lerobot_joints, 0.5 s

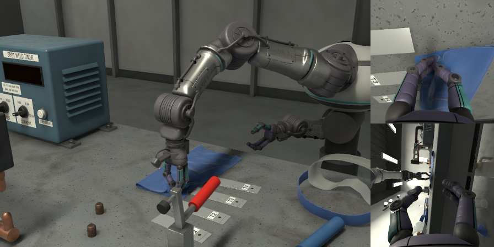R joints 5 7 114 110 3 16 -6, 206 169 866, 40 92 0, 17 -8 -98, 30, tips 0 -21 96, 8 20 97, -8 20 96. L joints 119 34 -59 72 47 -58 85, 225 532 874, 2 0 -100, 99 -14 2, 0, tips 0 4 97, 8 -1 98, -8 -2 97. Torso joints 288. Camera -191 1132 1272, 51 -79 -33, -84 -54 -2
{"right_j1.pos": 5.2, "right_j2.pos": 7.1, "right_j3.pos": 114.1, "right_j4.pos": 110.4, "right_j5.pos": 3.1, "right_j6.pos": 16.1, "right_j7.pos": -5.7, "right_grip.pos": 36, "right_thumb_x.pos": 0.0, "right_thumb_y.pos": -21.3, "right_thumb_z.pos": 96.1, "right_index_x.pos": 7.6, "right_index_y.pos": 20.2, "right_index_z.pos": 96.6, "right_middle_x.pos": -7.6, "right_middle_y.pos": 20.3, "right_middle_z.pos": 96.5, "left_j1.pos": 118.8, "left_j2.pos": 34.4, "left_j3.pos": -58.6, "left_j4.pos": 71.7, "left_j5.pos": 47.0, "left_j6.pos": -58.2, "left_j7.pos": 85.4, "left_grip.pos": 0, "left_thumb_x.pos": 0.0, "left_thumb_y.pos": 3.9, "left_thumb_z.pos": 97.1, "left_index_x.pos": 7.6, "left_index_y.pos": -1.1, "left_index_z.pos": 98.2, "left_middle_x.pos": -7.6, "left_middle_y.pos": -1.6, "left_middle_z.pos": 97.5, "t1.pos": 288.3}

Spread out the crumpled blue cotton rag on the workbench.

{"right_j1.pos": 5.3, "right_j2.pos": 7.1, "right_j3.pos": 114.1, "right_j4.pos": 110.4, "right_j5.pos": 3.1, "right_j6.pos": 16.2, "right_j7.pos": -5.7, "right_grip.pos": 37, "right_thumb_x.pos": 0.0, "right_thumb_y.pos": -21.8, "right_thumb_z.pos": 95.9, "right_index_x.pos": 7.6, "right_index_y.pos": 20.3, "right_index_z.pos": 96.6, "right_middle_x.pos": -7.6, "right_middle_y.pos": 20.3, "right_middle_z.pos": 96.4, "left_j1.pos": 117.1, "left_j2.pos": 33.2, "left_j3.pos": -57.1, "left_j4.pos": 68.6, "left_j5.pos": 46.4, "left_j6.pos": -59.6, "left_j7.pos": 87.3, "left_grip.pos": 0, "left_thumb_x.pos": 0.0, "left_thumb_y.pos": -12.9, "left_thumb_z.pos": 86.9, "left_index_x.pos": 7.6, "left_index_y.pos": 13.6, "left_index_z.pos": 89.9, "left_middle_x.pos": -7.6, "left_middle_y.pos": 11.2, "left_middle_z.pos": 90.4, "t1.pos": 288.2}
